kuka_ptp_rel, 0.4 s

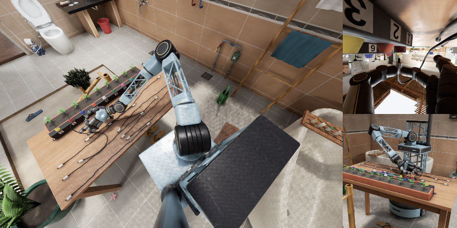R joints 29 78 58 119 -52 -26 -127, 656 425 92, 33 91 -23, -94 34 -1, 5, tips 0 -17 160, 30 95 176, 0 11 160, -30 99 175. Torso joints 496. Base. Camera -8 163 830, 39 -30 -87, -61 -79 0

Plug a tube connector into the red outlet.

PTP_REL {A1 -0.93, A2 1.09, A3 -0.65, A4 -0.98, A5 -0.43, A6 -0.41, A7 0.01}
GRIP(0.0)
